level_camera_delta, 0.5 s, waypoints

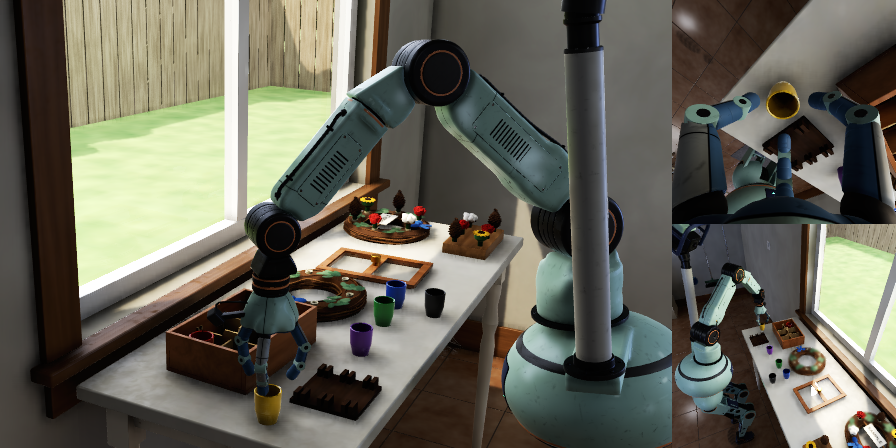R -84 633 1177, -1 100 0, 13 0 99, 63, tips 0 -39 146, 34 20 147, -34 20 146. Base. Camera 716, 1 30 95, 100 -4 0

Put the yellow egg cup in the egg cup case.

R500523499500500500487t500508500i493496500m505497500 B500500500
